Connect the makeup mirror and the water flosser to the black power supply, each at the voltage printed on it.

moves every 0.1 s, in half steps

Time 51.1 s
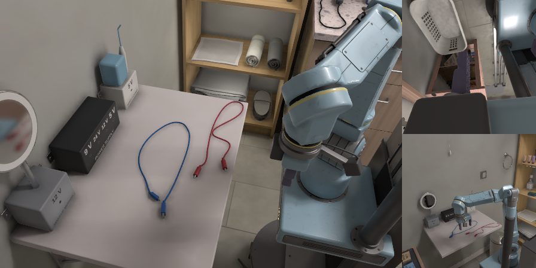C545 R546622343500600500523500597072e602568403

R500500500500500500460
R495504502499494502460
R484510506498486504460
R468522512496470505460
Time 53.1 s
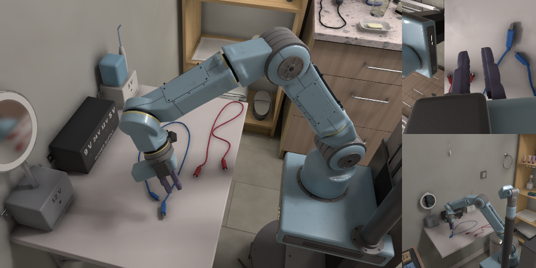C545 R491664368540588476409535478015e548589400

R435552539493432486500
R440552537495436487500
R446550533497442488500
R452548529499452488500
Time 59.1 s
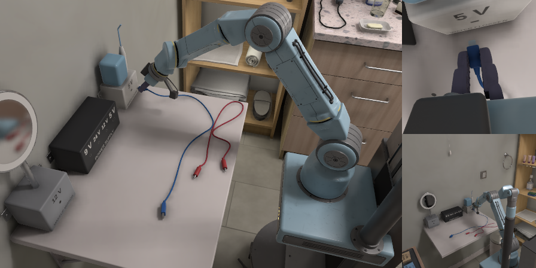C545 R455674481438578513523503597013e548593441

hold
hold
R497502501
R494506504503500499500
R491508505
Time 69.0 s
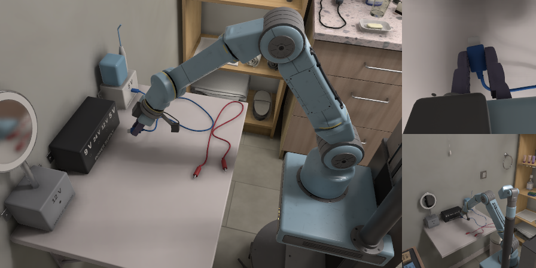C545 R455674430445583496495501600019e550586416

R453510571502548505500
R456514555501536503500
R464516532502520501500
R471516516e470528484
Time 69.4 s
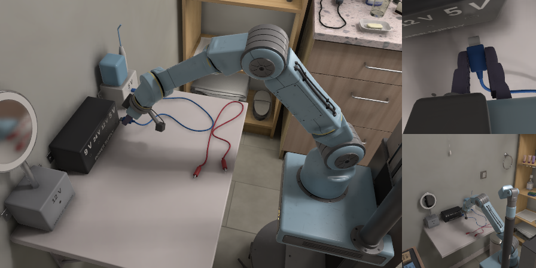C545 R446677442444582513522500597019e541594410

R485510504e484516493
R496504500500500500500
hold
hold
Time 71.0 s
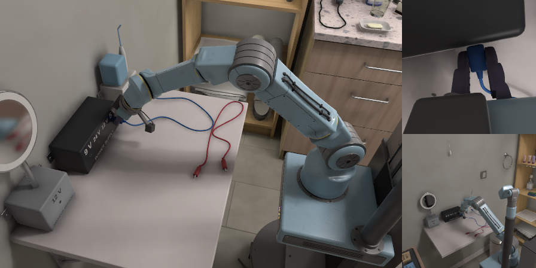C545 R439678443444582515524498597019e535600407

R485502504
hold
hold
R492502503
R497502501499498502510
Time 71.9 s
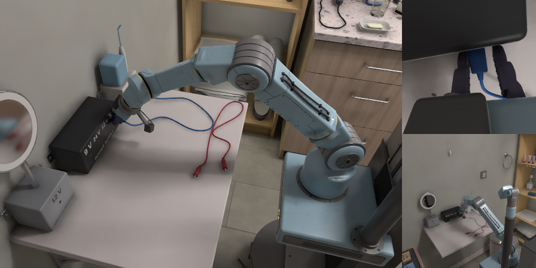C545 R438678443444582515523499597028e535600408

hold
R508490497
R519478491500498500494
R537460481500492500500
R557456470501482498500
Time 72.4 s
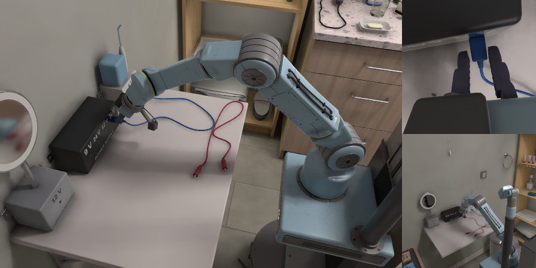C545 R443674442444582513521499598022e539595408

R575474454500464496500
R587496442499448493500
R594506436499438493500
R595508433501436494500
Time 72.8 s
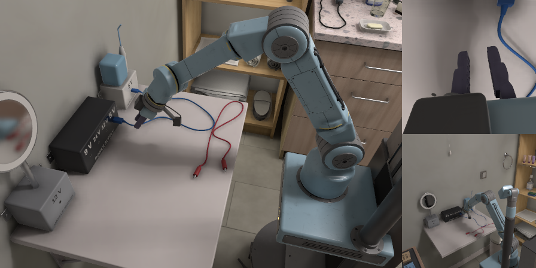C545 R461671430446584494487499599022e555583417

R596510435501434492500
R596512435501434492500e548476521
R598512436503434493500
R598512436503436493500
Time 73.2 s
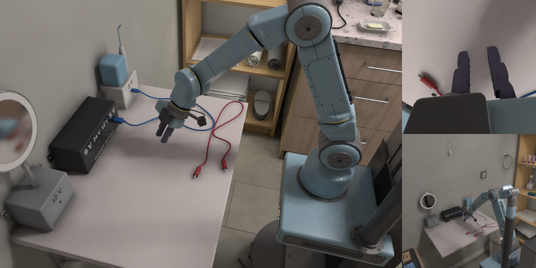C545 R479673418457587475448499585022e566578422

R596516442505438493500
R590520444505440493500
R576526453504450495500
R560530463502460496500
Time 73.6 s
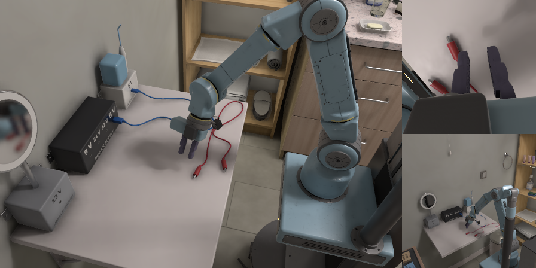C545 R501678405477590462414499551022e571575423

R544528476502470496500
R527522483501482498500
R512512492501492498500
R503504497
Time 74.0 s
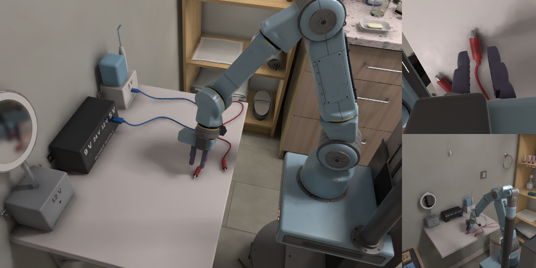C545 R507682401484590460407500537022e570576423

hold
hold
R500508500
R500516500
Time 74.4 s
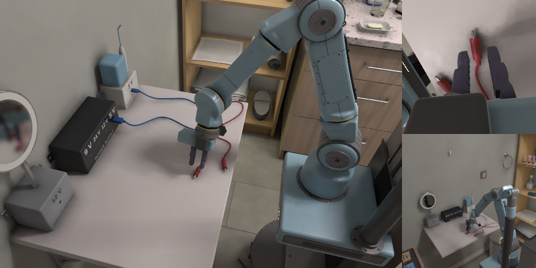C545 R507683401485590460407501537022e570576423

R499522497502498501500
R499526497
R499524497
R498518499
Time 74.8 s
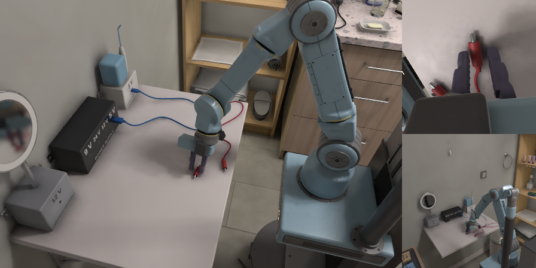C545 R507688400485591461407500536022e566578425

R498510499
R497502501
hold
hold
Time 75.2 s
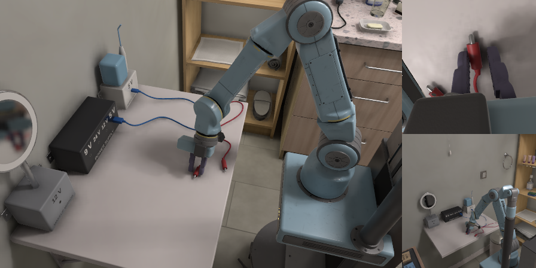C545 R507689400485591461407500536022e565579425

R498500499499500502478
hold
hold
hold
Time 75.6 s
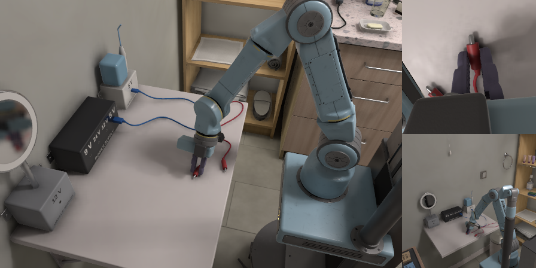C545 R506689400484590461407499536013e565579426

hold
hold
R499488502500502500500
R494472504500504500500
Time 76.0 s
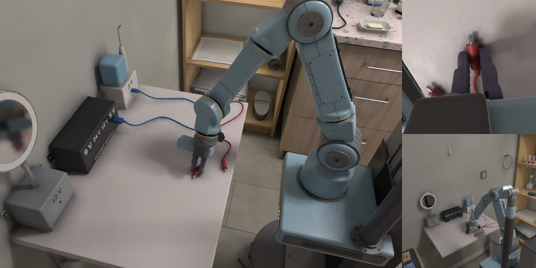C545 R506688401484590461407499537013e566578425

R486448507500510500500
R470432513499520497500
R443438525498540499500
R416464537500556500500
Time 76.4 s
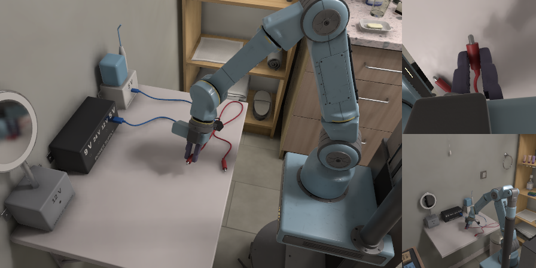C545 R500676404478590463414500552013e572575422

R399484545500566500500
R397496546500570500500
R398500547500572500500
R398502549500572500500
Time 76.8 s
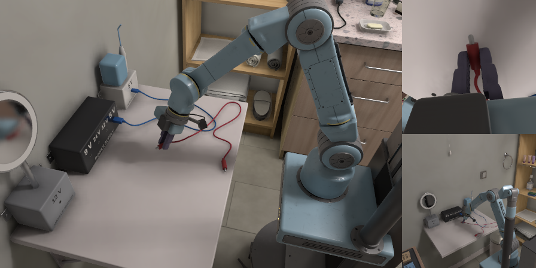C545 R478674414463590479451500587013e562579418

R399502550500570500500
R399504550499570502500e430542441
R404506545500566500500e429550438
R412508540500558500500e429558447
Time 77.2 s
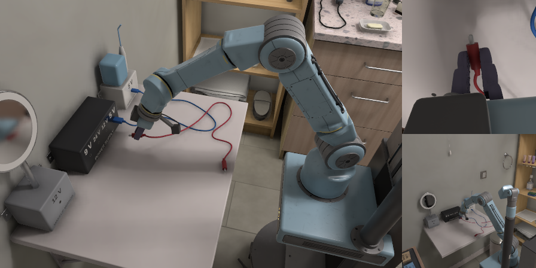C545 R457674424457590499499501600013e548588407

R426512535502544501500
R440514526502530501500
R455516517500516500500
R471514511
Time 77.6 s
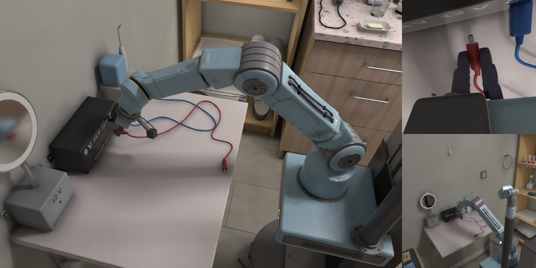C545 R443676429458590510523500597013e536599401

R487510505
R496504500
hold
hold
R497500501502502501500
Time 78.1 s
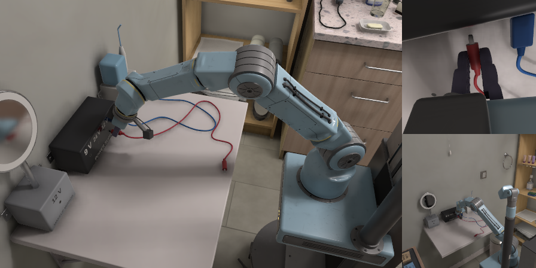C545 R441678430458590510523500597013e535601402

R495500502504502500500
R490500502
R488500503
R489500504
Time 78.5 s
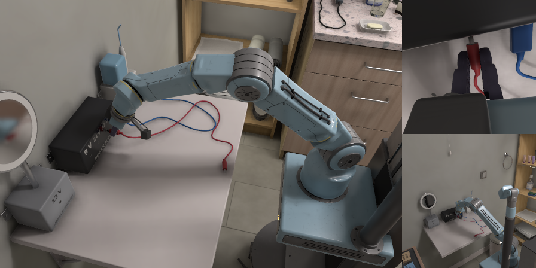C545 R439678430458590512524498597013e533602401

R490500502
R488500501
R487500505
R487500505
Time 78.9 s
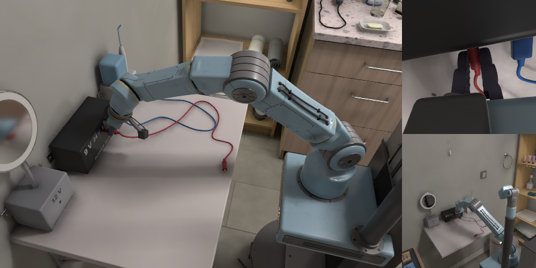C545 R437678431458590512524498597013e532604402

R485500504
R487500505
R487500505
hold
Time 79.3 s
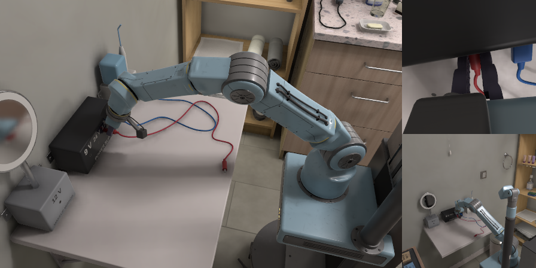C545 R437678431459590512524498597013e531605402

hold
R492500503
R497500501503500503510
R499500502501500503509
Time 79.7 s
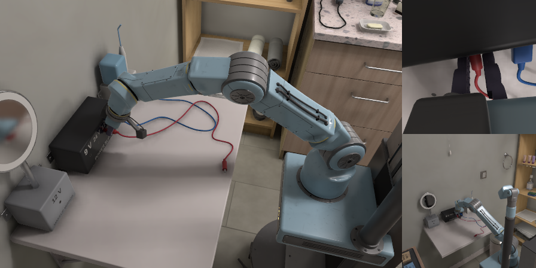C545 R436678431458590513524498597021e531605402

hold
hold
R502500501502500501500
hold
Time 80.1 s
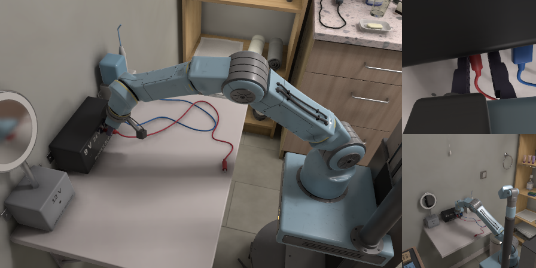C545 R436678431458590513524498597022e531604402

hold
hold
R505490498
R511476494
R527460488500494500500
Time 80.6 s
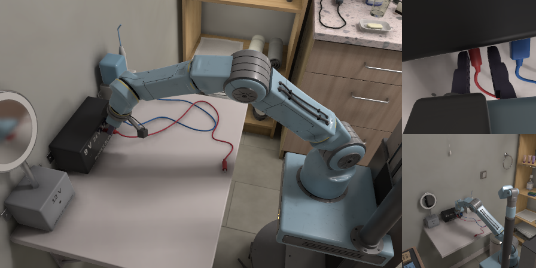C545 R438675431458590513524498597022e533603401

R545452483500486500500
R569466478500468500500
R589488472500450500500
R598502471500442500500
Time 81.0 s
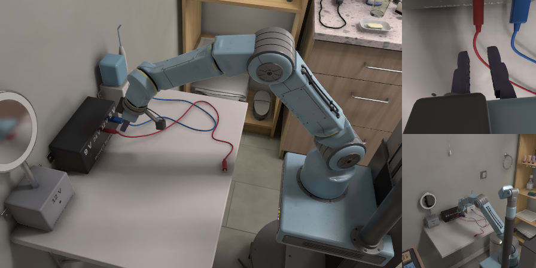C545 R452669426456590503502498600022e546590406

R600506472500438500500
R602510473498438499500
R604510474498438499500
R602510471500438500500
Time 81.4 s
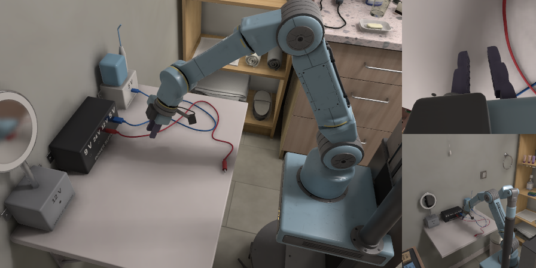C545 R471671421459590485463498593022e561580418

R604510472500436500500e554476526
R605512474499436497500
R604512474499438497500
R605512476501438498500
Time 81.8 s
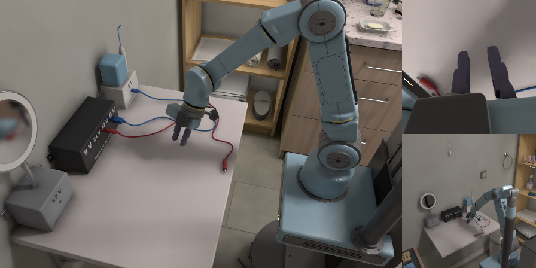C545 R496673415472590467421499562022e572575422

R605512476501438498500
R597514477499442497500
R590518480499448497500
R577524484498454499500
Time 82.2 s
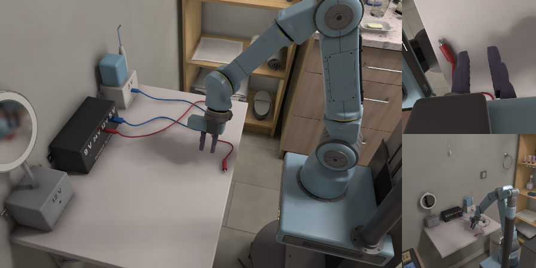C545 R517677410489591459403499523022e580572423

R563528486500462500500
R543526493501474498500
R528520495501484498500
R514512498
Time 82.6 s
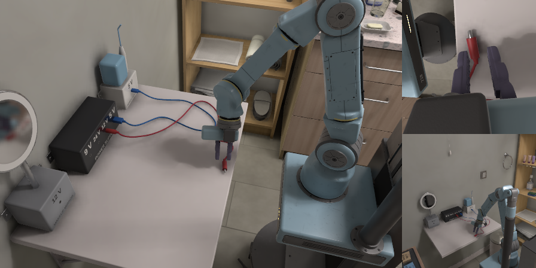C545 R527681408498591458400500503022e580572424

R503504499500498500500
hold
hold
R500506500
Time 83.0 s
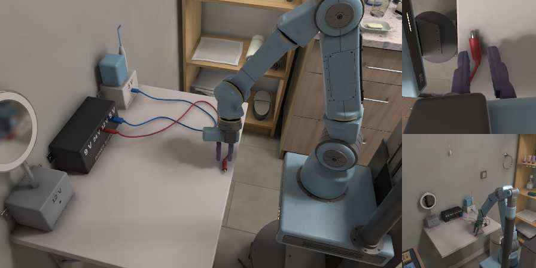C545 R528682408499591458400500501022e580573424

R501514498
R501524498498500499500
R501528498
R501524498
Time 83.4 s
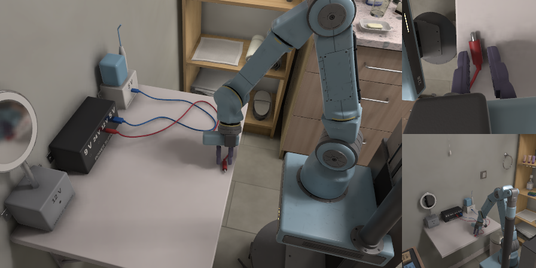C545 R528687407500590457400500501022e576574426

R501518498
R498508499
R496502500
hold
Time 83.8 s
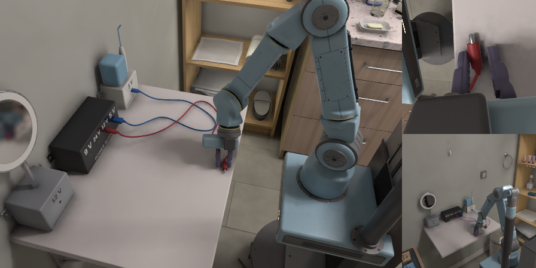C545 R528689407499590457400500501022e574575427

hold
R500500500500500500478
hold
hold
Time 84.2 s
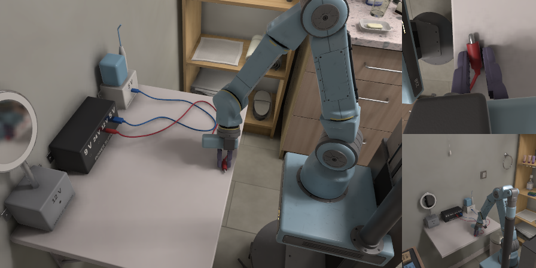C545 R528689407499590457400500501014e574575427

hold
hold
hold
R498488499500502500500
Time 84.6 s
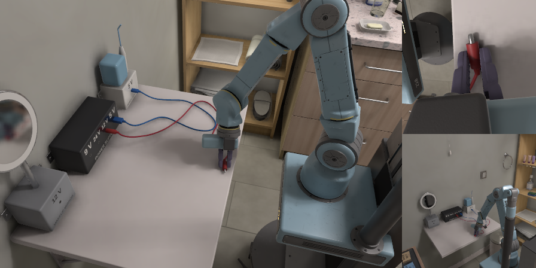C545 R528689407499590457400500501013e574575427

R495474498
R488450493501506498500
R473434488501514498500
R448440475499528497500
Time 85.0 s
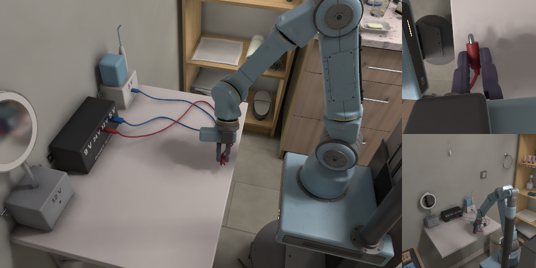C545 R525679406498591458400501507013e580572422

R424460464497540497500
R409482458498546495500
R405492454497550497500
R403500453497550497500
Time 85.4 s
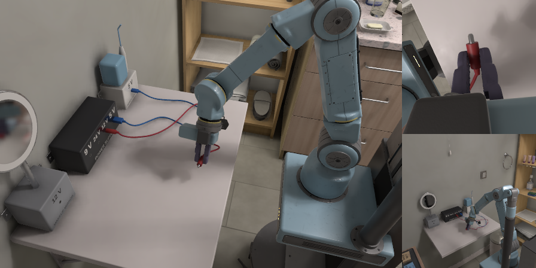C545 R507674397487590459408504539013e575574420

R402500455497552497500
R401500456497552497500
R401500456496552498500
R403502457496552498500
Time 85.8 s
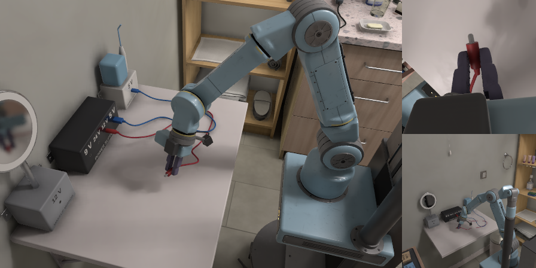C545 R485674387474590464429507570013e563578414

R404502455496552498500
R404502455498552499500
R401502456496552498500
R401502456496552498500e450546415
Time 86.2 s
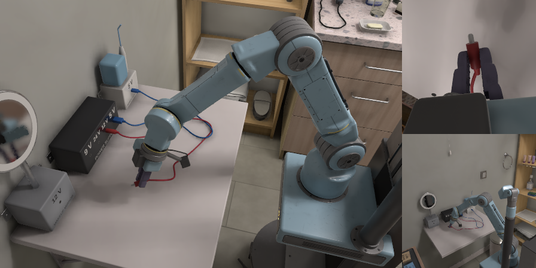C545 R465674377464589474460510591013e552585400

R402502459496552498500e452552411
R403502457496552498500e452562411
R405504462496550498500
R411506465497546501500
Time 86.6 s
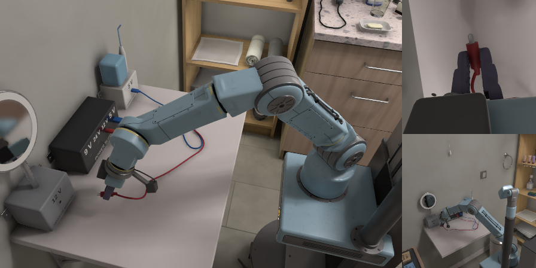C545 R444674368457589487497513599013e542599382

R417506470497540501500
R428510479497532501500
R439514490497522501500
R455516498497512501500
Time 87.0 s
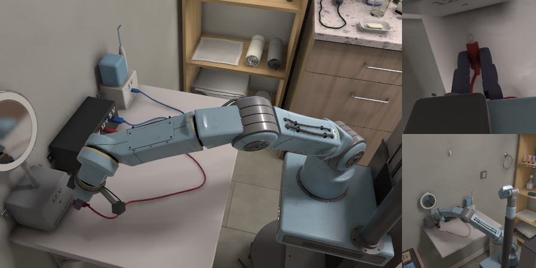C545 R428676363454589496521515597013e532615373

R472514505
R485508504
hold
hold
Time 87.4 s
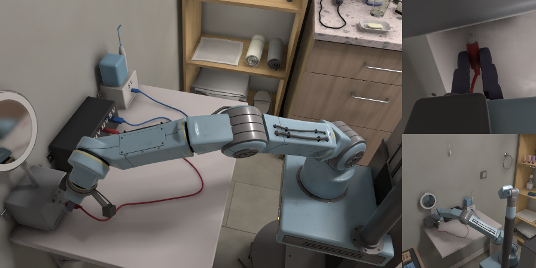C545 R424678363454589497522515596013e528620374

hold
R497500501502502501500
R492498503505502502500
R490498502
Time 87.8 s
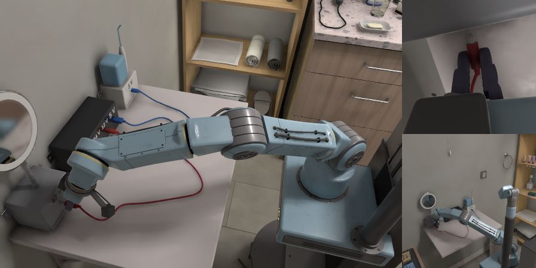C545 R423677364453588499523513596013e528621373

R488498503
R487500505
R489500504
R490500502
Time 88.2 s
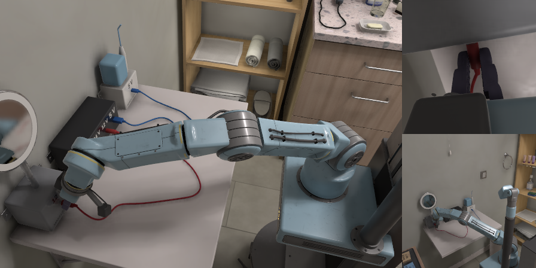C545 R422677364453588499523513596013e526623374

R487498505
R485498504502500501500
R484498506
R487498505
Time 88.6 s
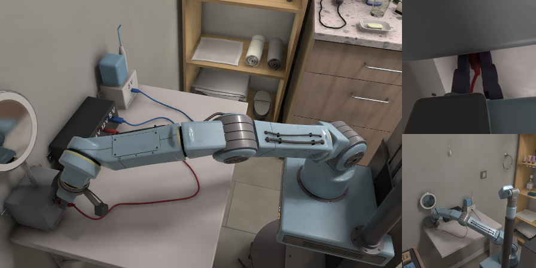C545 R420677364454589500523512596013e524627375

R487498505
hold
hold
R492500503
R497500501501500503510
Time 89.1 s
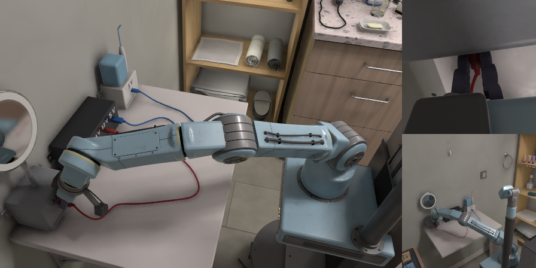C545 R420677364454589499523512596013e524627376

R499500502501500503509
hold
hold
R501498503
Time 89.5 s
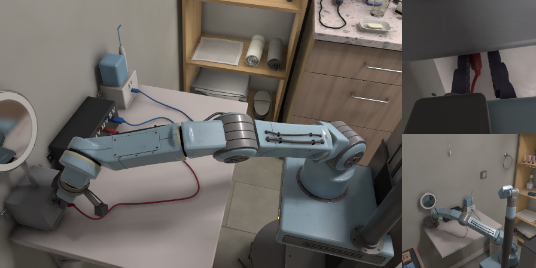C545 R420677364453588500523512597022e524626375

R504490500
R510480498
R521462498
R534448497501502498500
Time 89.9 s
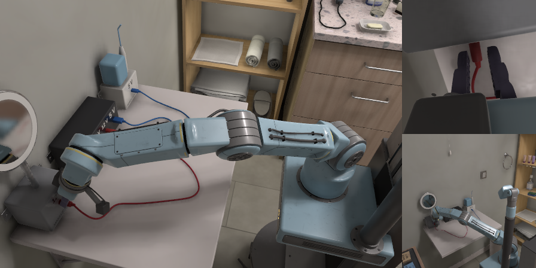C545 R422673364453588500523512596022e527622375

R555442500503508497500
R570446500507512494500
R581448501510516493500
R582454503510518491500
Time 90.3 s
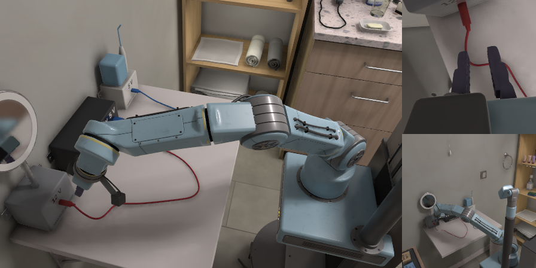C545 R433662365456589505530509595022e539608370

R577460503510518491500
R566464505509514491500
R549474502505510493500e537478481
R528486501504506495500
